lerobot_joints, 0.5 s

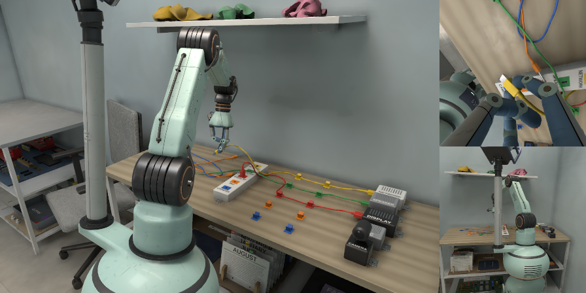R joints -21 26 89 0 69 72, 423 186 146, -24 -3 -97, 62 -78 -13, 21, tips 0 29 102, 13 1 146, -13 1 146. Torso joints 228. Base. Camera -486 -518 622, 73 57 -37, 60 -80 -3
{"j1.pos": -21.5, "j2.pos": 26.2, "j3.pos": 89.3, "j4.pos": 0.1, "j5.pos": 69.0, "j6.pos": 72.2, "grip.pos": 15, "thumb_x.pos": 0.0, "thumb_y.pos": 28.8, "thumb_z.pos": 102.3, "index_x.pos": 13.2, "index_y.pos": 0.8, "index_z.pos": 146.4, "middle_x.pos": -13.3, "middle_y.pos": 0.9, "middle_z.pos": 146.3, "t1.pos": 228.3, "forward.pos": 0.0, "left.pos": 0.0, "turn_left.pos": 0.0}

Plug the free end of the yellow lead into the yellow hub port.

{"j1.pos": -25.8, "j2.pos": 30.9, "j3.pos": 78.9, "j4.pos": -26.6, "j5.pos": 76.8, "j6.pos": 105.6, "grip.pos": 4, "thumb_x.pos": 0.0, "thumb_y.pos": 27.9, "thumb_z.pos": 101.7, "index_x.pos": -2.9, "index_y.pos": -0.7, "index_z.pos": 139.0, "middle_x.pos": 2.6, "middle_y.pos": -0.5, "middle_z.pos": 138.9, "t1.pos": 228.2, "forward.pos": 0.0, "left.pos": -0.1, "turn_left.pos": 0.0}
